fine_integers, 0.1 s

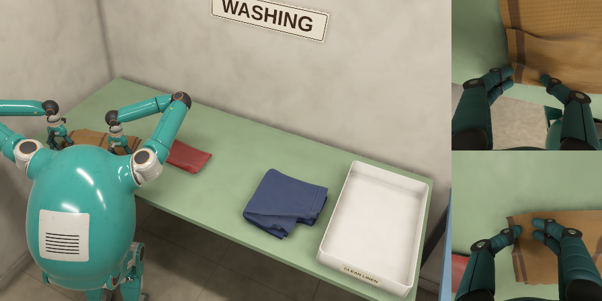R 338 -38 17, -1 -1 -100, 11 99 -1, 15, tips 0 -16 143, 12 16 145, -12 16 145. L 373 255 19, -1 -1 -100, -11 -99 1, 44, tips 0 31 146, 12 -29 147, -12 -30 146. Base. Camera -1011 -591 1297, 75 4 -66, 8 -100 3
33828,-3810,1655,-1712,-31298,101,1490,0,-1604,14306,1151,1560,14487,-1152,1632,14488,37281,25505,1911,31297,-1706,-106,4360,0,3137,14562,1151,-2880,14664,-1151,-2985,14640,0,0,0

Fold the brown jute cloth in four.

33865,-3871,1644,-1715,-31294,112,1735,0,-1833,14442,1152,1590,14577,-1151,1732,14588,37331,25486,1891,31289,-1704,-114,4451,0,3132,14568,1152,-3186,14664,-1152,-3038,14675,1,19,1
